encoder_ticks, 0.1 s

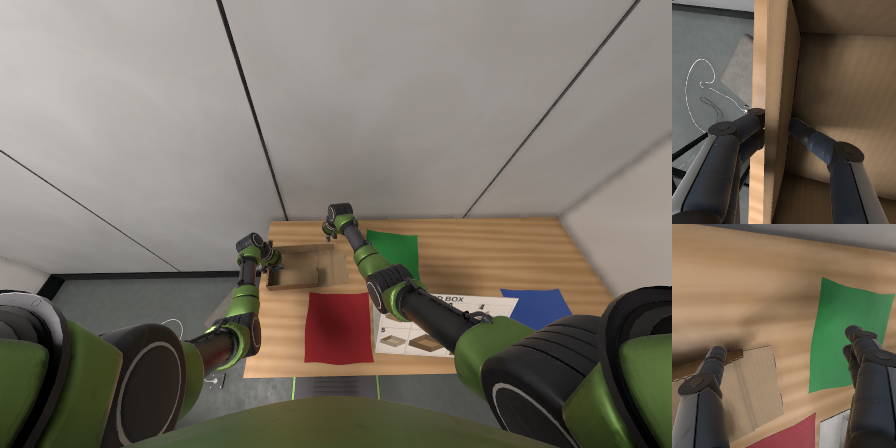R joints -21 30 50 15 -67 101, 635 -36 96, 19 -37 -91, 2 -92 38, 126, tips 0 -75 146, 12 73 147, -12 74 147. L joints 12 11 67 27 -83 77, 506 292 21, -2 22 -98, 7 -97 -22, 4, tips 0 11 143, 12 -9 145, -12 -9 145. Torso joints 765. Base. Camera 104 0 979, 56 0 -83, -1 -100 0
1804,2389,2622,2220,1286,3195,126,0,-75,146,12,73,147,-12,74,147,2187,2170,2807,2360,1108,2924,4,0,11,143,12,-9,145,-12,-9,145,765,0,0,2048

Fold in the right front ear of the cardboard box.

1803,2403,2562,2226,1333,3179,126,0,-75,146,12,73,147,-12,73,147,2186,2172,2795,2358,1116,2921,0,0,1,140,12,10,135,-12,9,136,765,0,0,2048
